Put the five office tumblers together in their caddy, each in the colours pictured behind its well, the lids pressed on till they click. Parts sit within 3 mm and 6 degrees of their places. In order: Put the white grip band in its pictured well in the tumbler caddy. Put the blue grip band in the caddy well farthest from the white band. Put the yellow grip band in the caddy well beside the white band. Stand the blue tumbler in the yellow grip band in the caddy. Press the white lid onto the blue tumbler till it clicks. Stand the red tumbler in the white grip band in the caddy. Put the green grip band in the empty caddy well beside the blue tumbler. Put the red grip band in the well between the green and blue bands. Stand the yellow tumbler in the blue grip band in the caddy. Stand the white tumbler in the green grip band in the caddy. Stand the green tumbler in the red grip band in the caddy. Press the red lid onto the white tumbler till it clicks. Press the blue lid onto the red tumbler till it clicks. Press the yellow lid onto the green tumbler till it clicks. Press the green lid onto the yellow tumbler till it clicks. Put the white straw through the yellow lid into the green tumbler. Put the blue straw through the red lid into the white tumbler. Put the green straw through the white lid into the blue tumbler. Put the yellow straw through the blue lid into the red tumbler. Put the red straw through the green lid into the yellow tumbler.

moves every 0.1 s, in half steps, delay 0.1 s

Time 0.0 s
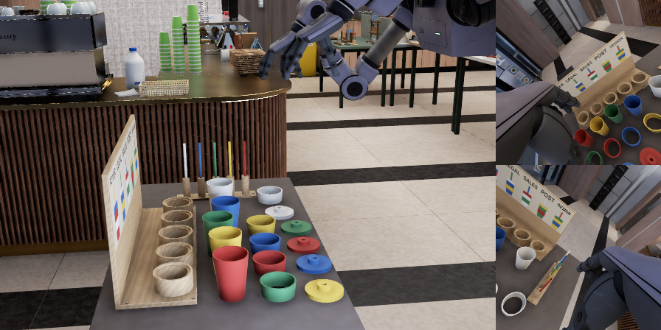C518 R526574706500600500400500492096t515488623i526605624m505606625r484606622l460602603e589589740 L535554581500600500600500508096t515512623i526395624m505394625r484394622l460398603e622462550

hold
R500488500501500506500
R502472501502498511500
R509480519507500510500
R519506546517504504500
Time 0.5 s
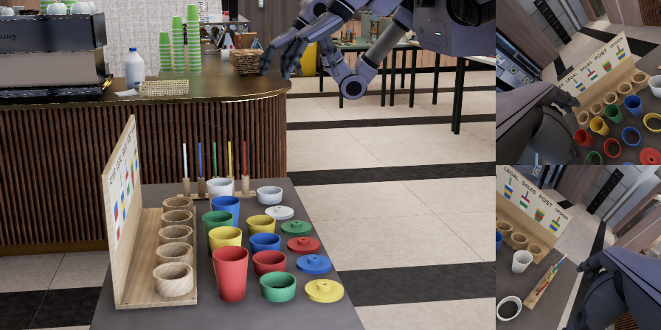C518 R527571707494600502401494491096t515488623i526605624m505606625r484606622l460602603e589588743 L535554581500600500600500508096t515512623i526395624m505394625r484394622l460398603e622462550

R528532564520506497500
R531550571520508490500
R532558569520508485500
R533558568522508483500
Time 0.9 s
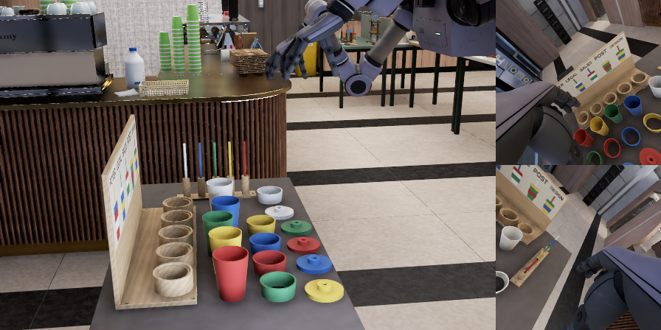C518 R533580723501598518400501496096t515488623i526605624m505606625r484606622l460602603e598588757 L535554581500600500600500508096t515512623i526395624m505394625r484394622l460398603e622462550

R531548559520506485500
R526534546515504489500
R516520529510502493500
hold
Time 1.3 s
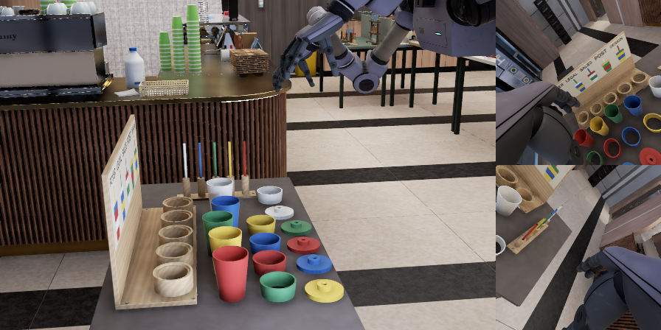C518 R539588734510595529401510500096t515488623i526605624m505606625r484606622l460602603e606587765 L535554581500600500600500508096t515512623i526395624m505394625r484394622l460398603e622462550

hold
hold
R500500500
hold
L500500497
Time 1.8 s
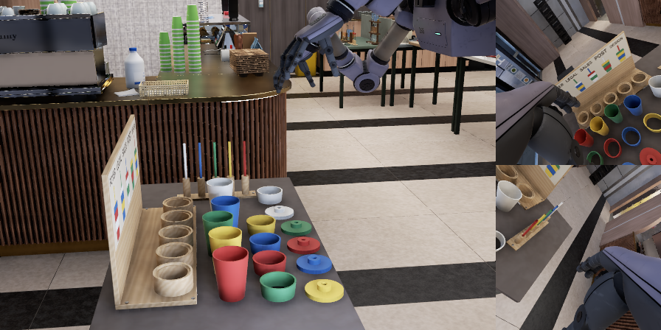C518 R539588734510595529401510500096t515488623i526605624m505606625r484606622l460602603e606587765 L535554581500600500600500508096t515512623i526395624m505394625r484394622l460398603e622462550

L500500493499500502500
L500500490500502503500
L499500487499502504500
L500502483498502503500
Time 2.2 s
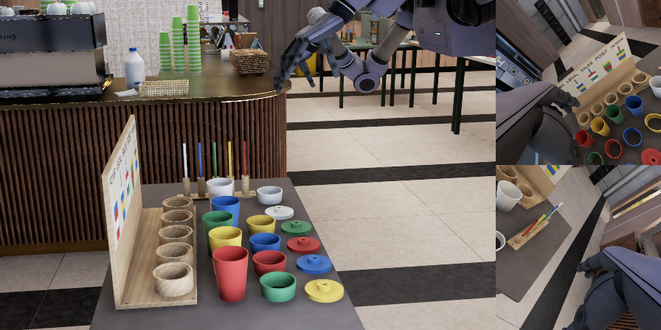C518 R539588734510595529401510500096t515488623i526605624m505606625r484606622l460602603e606587766 L535554579498600500600502507096t515512623i526395624m505394625r484394622l460398603e624465546

L501504478498502503500
L500504476498502506500
L501504471497504508500
L502508470497504508500
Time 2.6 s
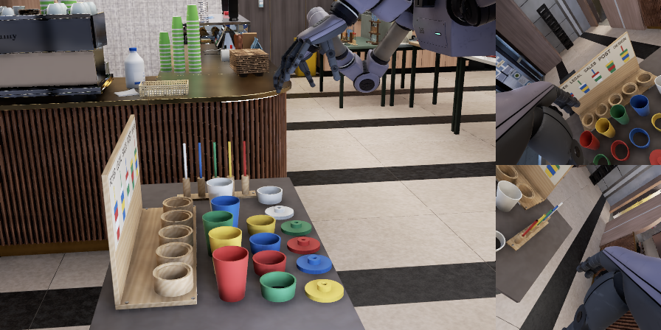C518 R539588734510595529401510500096t515488623i526605624m505606625r484606622l460602603e606587766 L535555573494600498600506505096t515512623i526395624m505394625r484394622l460398603e629474539

L503512468498502506500
L504516466498502506500
L506518465495502507500
L507522466495502507500
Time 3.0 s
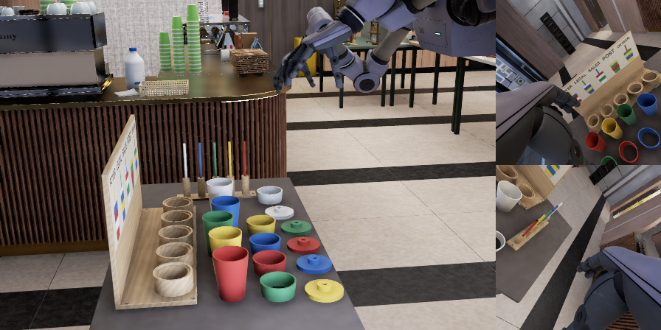C518 R539588734510595529401510500096t515488623i526605624m505606625r484606622l460602603e606587766 L536558566489599496599511503096t515512623i526395624m505394625r484394622l460398603e636490530

L508526469495502507500
L509532470495502507500
L510536473497502505500
L512542477496502502500
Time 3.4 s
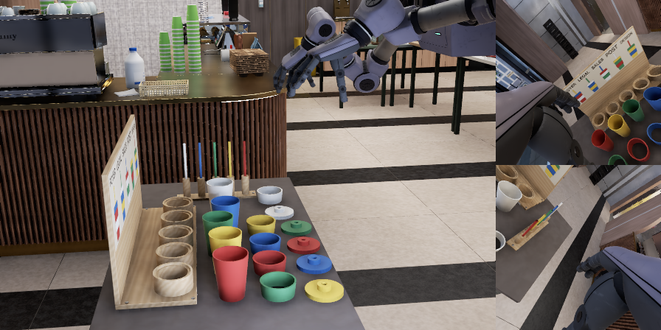C518 R539588734510595529401510500096t515488623i526605624m505606625r484606622l460602603e606587766 L537565559484599494599516501096t515512623i526395624m505394625r484394622l460398603e643514525

L511546481496500502500
L512550487496500502500e523624516
L513552492494502501500e520630527
L511552498494504498500e514626539
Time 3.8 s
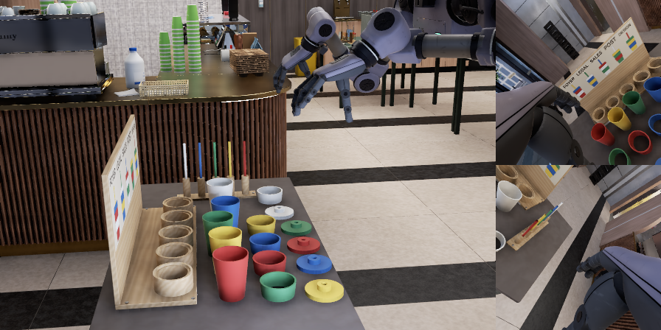C518 R539588734510595529401510500096t515488623i526605624m505606625r484606622l460602603e606587765 L540576556483598491598517499096t515512623i526395624m505394625r484394622l460398603e648541528

L512554504
L512556511498504496500
L512556518497504493500
L510554527497506493500
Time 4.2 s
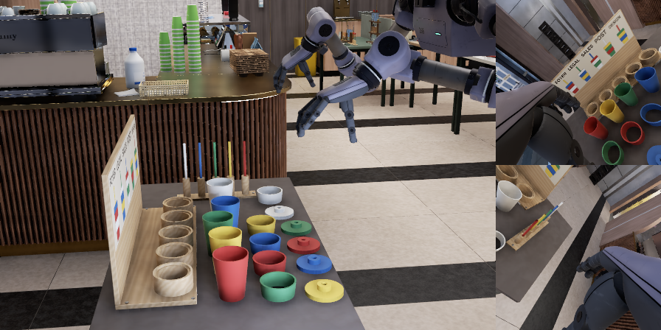C518 R539588734510595529401510500096t515488623i526605624m505606625r484606622l460602603e605587765 L542588558486598489599514496096t515512623i526395624m505394625r484394622l460398603e649567540

L509552536500508493500
L508550540500508493500
L506546546500508493500
L506542553503510492500
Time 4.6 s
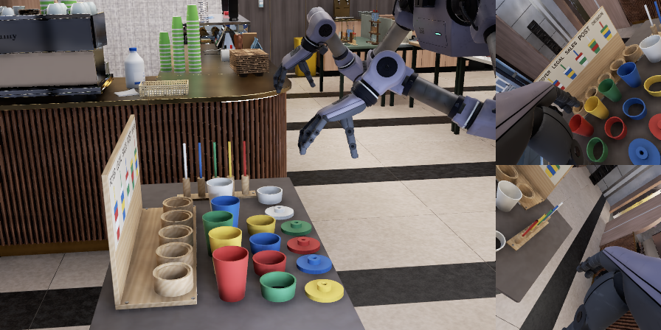C518 R539588734510595530401510500096t515488623i526605624m505606625r484606622l460602603e605587765 L544599567490599490599509490096t515512623i526395624m505394625r484394622l460398603e647587559

L507538556503512492500
L505532555503512492500
L503528558505512493500
L503522558505512493500
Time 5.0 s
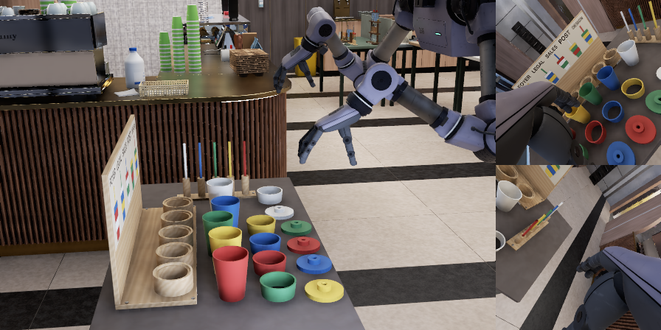C518 R539588734510595530401510500096t515488623i526605624m505606625r484606622l460602603e605587765 L546607580495600493598504481096t515512623i526395624m505394625r484394622l460398603e643598579

L503518554505512493500
L503516551505512493500
L502512548505512496500
L501508543504510498500
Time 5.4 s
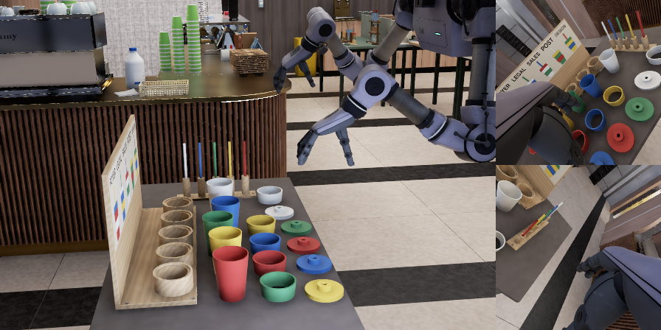C518 R539588734510595530401510500096t515488623i526605624m505606625r484606622l460602603e605587765 L546610592498600497596501472096t515512623i526395624m505394625r484394622l460398603e639603595

L502506538504508498500
L501504533504508498500
L501502523502506497500
L501502516501504498500
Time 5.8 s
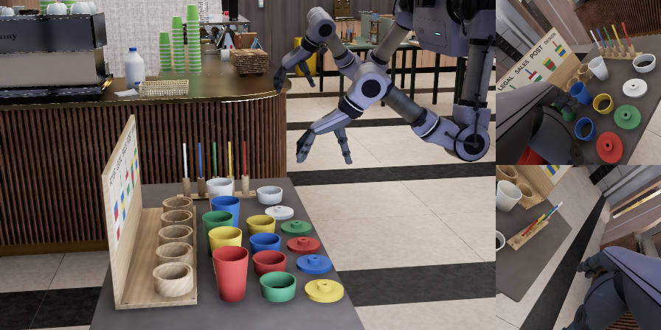C518 R539588734510595529401510500096t515488623i526605624m505606625r484606622l460602603e605587765 L547611599500600500594500467096t515512623i526395624m505394625r484394622l460398603e636604604

L500500510
hold
hold
hold
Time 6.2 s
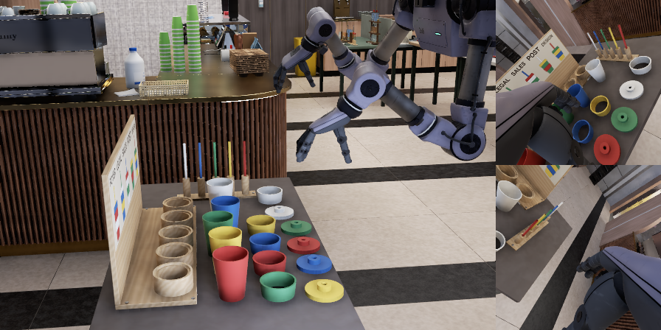C518 R539588734510595529401510500096t515488623i526605624m505606625r484606622l460602603e606587765 L547611600500600500594500466096t515512623i526395624m505394625r484394622l460398603e636604606

B500500497
B501501490
B503502479
B504502467
B506503456
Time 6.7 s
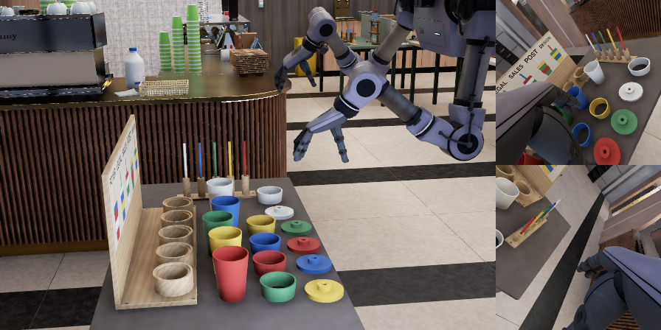C518 R542588738511595529401510505096t515488623i526605624m505606625r484606622l460602603e610587767 L543611604500600500592500462096t515512623i526395624m505394625r484394622l460398603e631604606

B507504447
B508505439
B508505433
B509505429
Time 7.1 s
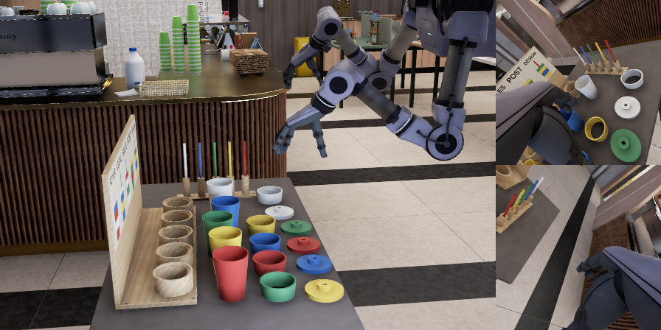C518 R552588753516595526403510521096t515488623i526605624m505606625r484606622l460602603e626587771 L531611621500600500584500446096t515512623i526395624m505394625r484394622l460398603e617604609

B509505425
B510505422
B510505424
B509505425
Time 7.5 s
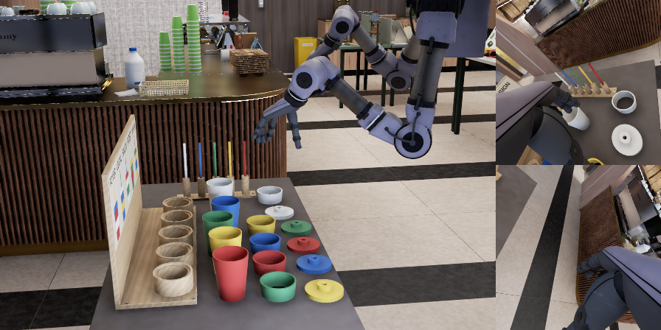C518 R571588771522595522411510543096t515488623i526605624m505606625r484606622l460602603e647587771 L519611648500600500570500428096t515512623i526395624m505394625r484394622l460398603e600604616

B509505429
B508505433
B508505439
B506504449
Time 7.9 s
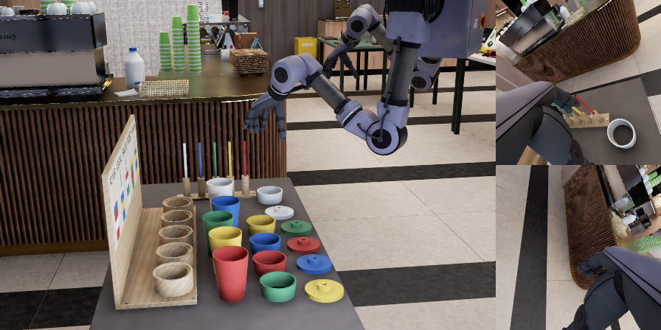C518 R591588784526595517422510561096t515488623i526605624m505606625r484606622l460602603e664587768 L514611674500600500553500415096t515512623i526395624m505394625r484394622l460398603e587604625

B505503457
B504502467
B503501478
B502501490
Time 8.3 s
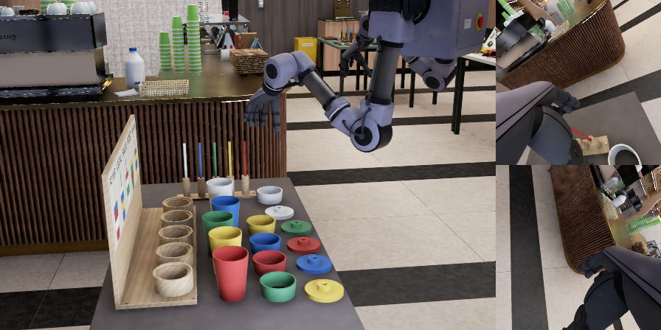C518 R603588789528595514430510570096t515488623i526605624m505606625r484606622l460602603e673587764 L514611689500600500542500409096t515512623i526395624m505394625r484394622l460398603e581604630

hold
hold
hold
hold
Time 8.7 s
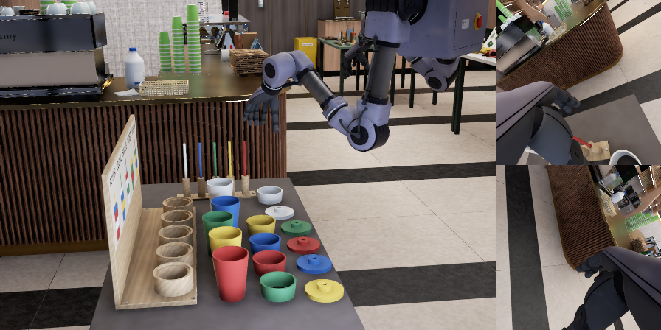C518 R604588789528595513430510571096t515488623i526605624m505606625r484606622l460602603e673587764 L514611690500600500541500409096t515512623i526395624m505394625r484394622l460398603e580604630

hold
hold
hold
Lr501513501l501503502
Lr503539494l505524506
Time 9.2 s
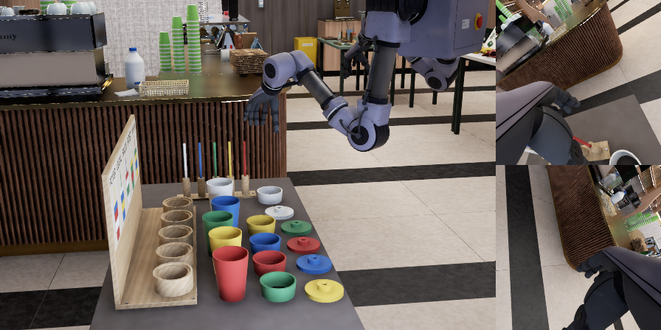C518 R604588789528595513430510571096t515488623i526605624m505606625r484606622l460602603e673587764 L514611690500600500541500409096t515512623i526395624m505394625r484397622l460399604e580604630

Lr505560468l511555493
Lr503549451l512559464
Lr501523454l506535452
Ll501508467
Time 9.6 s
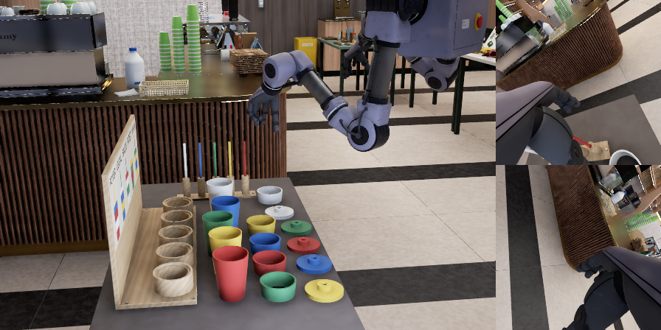C518 R604588789528595513430510571096t515488623i526605624m505606625r484606622l460602603e673587764 L514611690500600500541500409096t515512623i526395624m505394625r489460575l474464573e580604630

Ll500499489
Lt500499500i500501500m500501500l500499496
L501510498t500496501i500504501m500504500r500500499
L501524496t500496501i500504501m500505500
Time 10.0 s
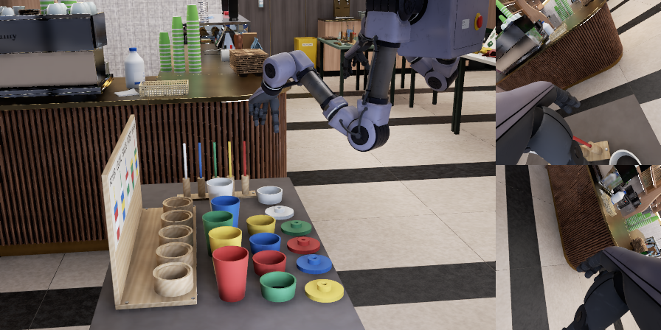C518 R604588789528595513430510571096t515488623i526605624m505606625r484606622l460602603e673587764 L514612690500600500541500409096t515511623i526397625m505395625r489460566l473462560e581604630

L501548491500502500500t500493502i500504501m500502500
L501574488t500498501i500501500m500502500
L503592485500502500500
L503596485
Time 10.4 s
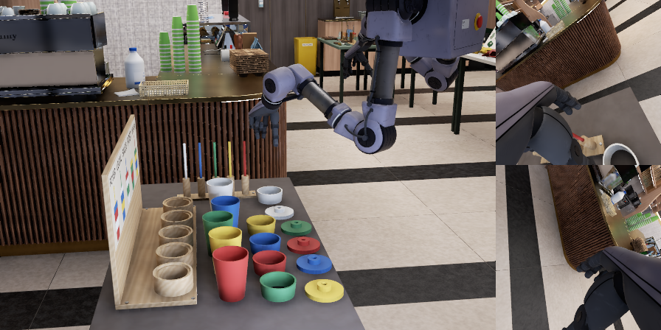C518 R604588789528595513430510571096t515488623i526605624m505606625r484606622l460602603e673587764 L514627687500600500540500408092t515507625i525399625m505399625r489460566l473462559e585604623

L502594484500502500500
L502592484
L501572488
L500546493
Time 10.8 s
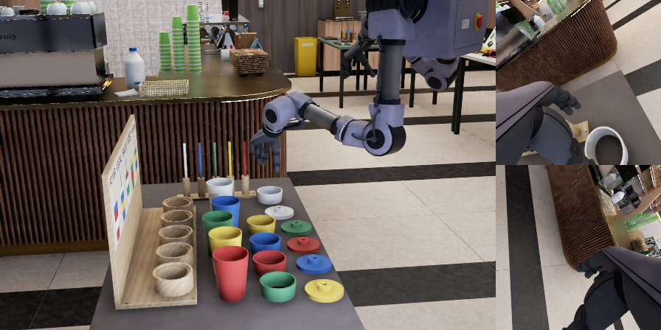C518 R604588789528595513431511571096t515488623i526605624m505606625r484606622l460602603e673587764 L515646684500600500539500408093t515507625i525399625m505399625r489460566l473462559e589604617

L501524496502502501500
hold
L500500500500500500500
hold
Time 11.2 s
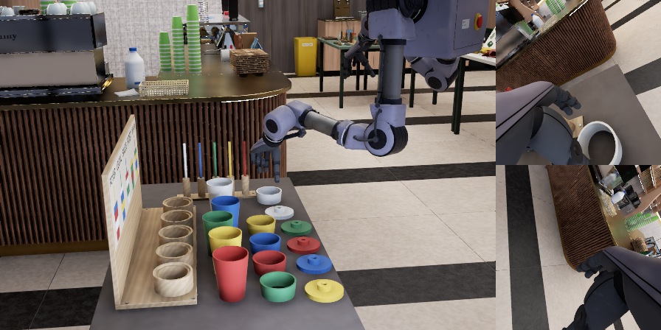C518 R604588789528595513430510571096t515488623i526605624m505606625r484606622l460602603e673587764 L515649684500600500539500408093t515507625i525399625m505399625r489460566l473462559e589604616

hold
hold
L497500498500496500500
L491498496500490500500
L485498490500480500500
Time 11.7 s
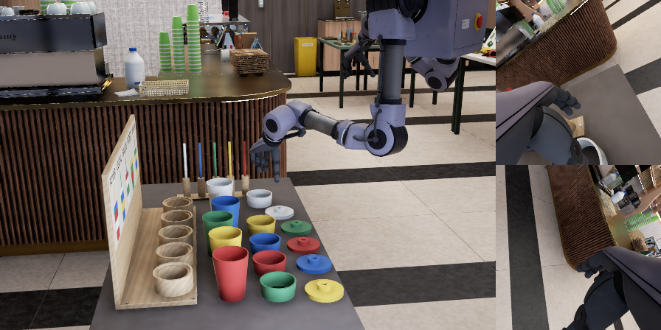C518 R604588789528595513430510571096t515488623i526605624m505606625r484606622l460602603e673587764 L514649683500600500541500409093t515507625i525399625m505399625r489460566l473462559e589604616

L483498483500472500500
L485498480500468500500
L485498477500466500500
L483506478499466502500
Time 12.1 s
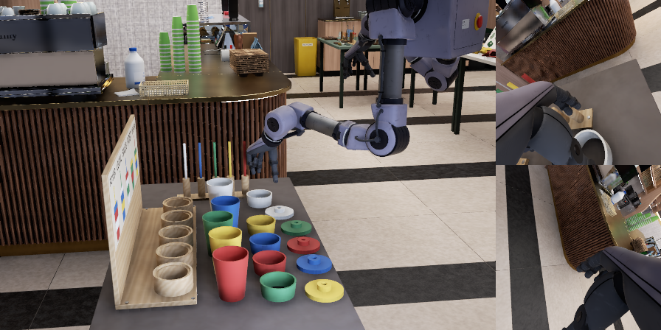C518 R604588789528595513430510571096t515488623i526605624m505606625r484606622l460602603e673587764 L511649680500600500559500420093t515507625i525399625m505399625r489460566l473462559e591604615

L484512481499468502500
L488518489500466500500
L492524494500466500500
L493528500499468502500
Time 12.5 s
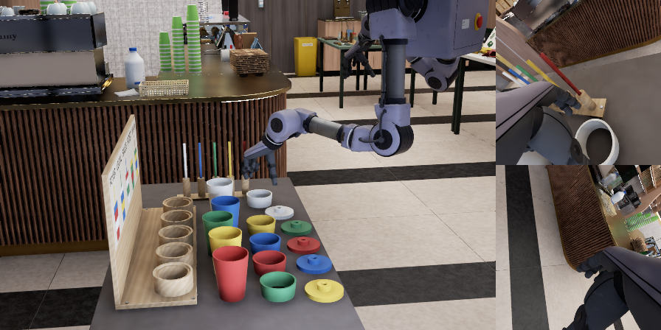C518 R604588789528595513430510571096t515488623i526605624m505606625r484606622l460602603e673587764 L507652676500600501578500438093t515507625i525399625m505399625r489460566l473462559e594604617

L495528504499470502500
L498532503500480500500
L499538502500490500500i500502500m500502500
L498538499t500496500i499506500m500505500
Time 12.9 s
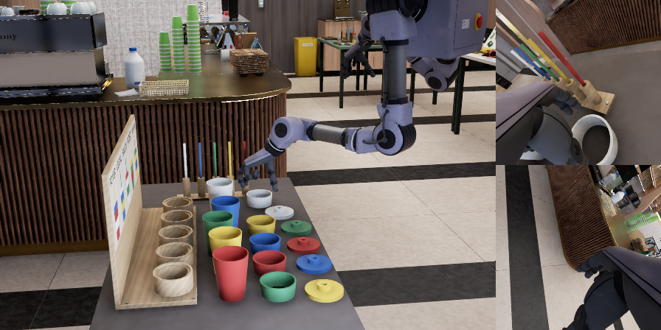C518 R604588789528595514430510571096t515488623i526605624m505606625r484606622l460602603e673587764 L506659677500600500588500453093t515507625i525399625m505399625r489460566l473462559e596604622

L500532500t500493500i499509500m500508500
L500518500t500490500i499510500m500510500
Lt500490499i500505500m500506500
Lt500501500i500501500m500505500
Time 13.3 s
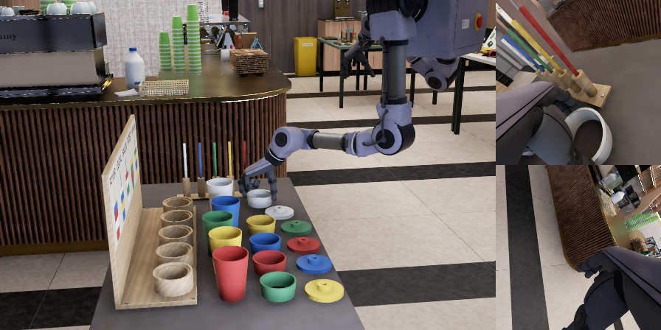C518 R604588789528595513430510571096t515488623i526605624m505606625r484606622l460602603e673587764 L506664677500600500589500454076t515500625i525409625m505409625r489460566l473462559e596604623

Lt500498500i500502500m500501500
L500498500500498500500t500493501i500505501m500503500r500500498l500500498
L498484499t501486501i500506501m500504500r500500497
L495464497500498500500t501488501m500505500r500500497l500500497
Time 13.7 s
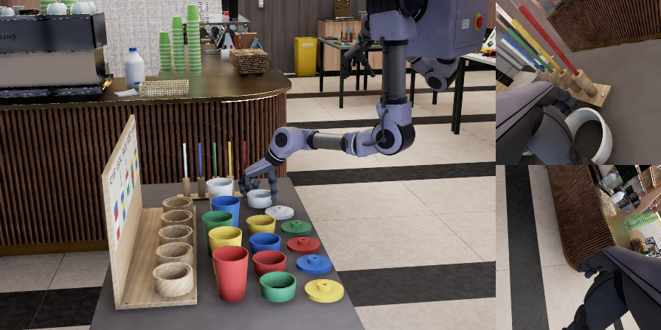C518 R604588789528595513430510571096t515488623i526605624m505606625r484606622l460602603e673587764 L506664676500600500589500455075t515499624i524409626m505409625r489460565l473462558e596604623

L484436488500494500500t501488501i499507500m500506500r500500497
L475416480500488500500r500500497l500500498
L466404471500484500500r500500497l500500498
L462410463498484499500r500500497l500500498
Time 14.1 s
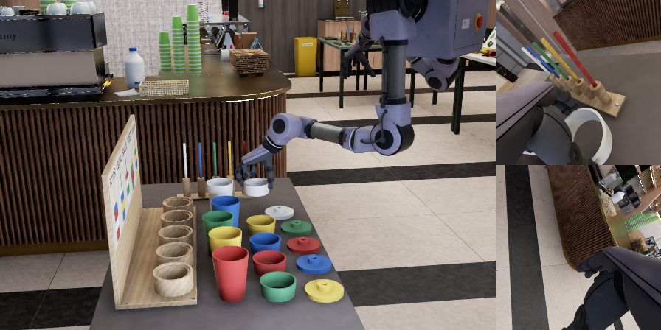C518 R604588789528595513430510571096t515488623i526605624m505606625r484606622l460602603e673587764 L502648673500600501592500461074t515499625i524410626m505410626r489460561l473462556e592604619

L456422449498484499500
L449436434500484500500r500499498l500499498
L445460422500484500500
L442478412498484499500
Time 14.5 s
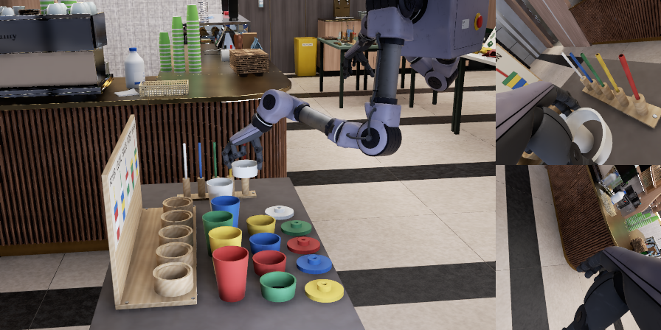C518 R604588789528595513430510571096t515488623i526605624m505606625r484606622l460602603e673587764 L492633661500600501596500472074t515499625i524410626m505410626r488459558l473462553e577599602

L443494411500484500500r500499498l500499498
L446504410499486502500
L446508407499484502500
L444508406500484500500r500499499l500499499
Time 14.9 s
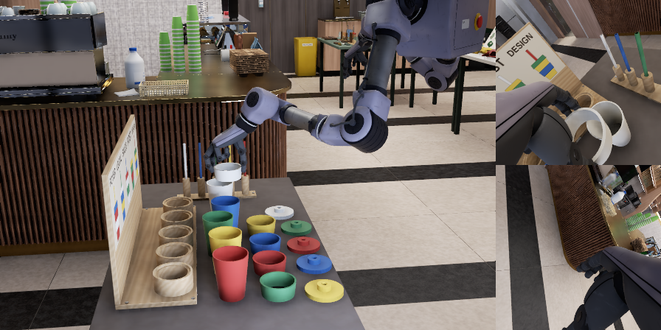C518 R604588789528595513430510571096t515488623i526605624m505606625r484606622l460602603e673587764 L480632641500600500599500484074t515499625i524410626m505410626r488458556l472461551e564585580

L443508408500484500500
L446508410500484500500
L447508408500484500500
L444508406499484502500
